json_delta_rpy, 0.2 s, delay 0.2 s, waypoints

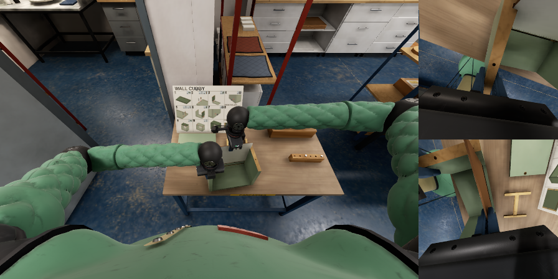R 543 -103 206, 0 3 -100, 99 16 0, 2. L 424 -4 154, 0 0 -100, 15 -99 0, 16. Base. Head 0 54. Camera 136 -1 858, 57 0 -82, 0 -100 0

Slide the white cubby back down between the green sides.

{"right": {"position": {"x": 0.1, "y": 0.4, "z": -34.1}, "rotation": {"roll": -0.9, "pitch": 0.2, "yaw": 0.2}, "grip": 0.00}, "left": {"position": {"x": 0.7, "y": 0.0, "z": -1.0}, "rotation": {"roll": -0.9, "pitch": -0.1, "yaw": -0.2}, "grip": 0.00}, "base": {"forward": -0.2, "left": 0.0, "turn_left": 0.0}}
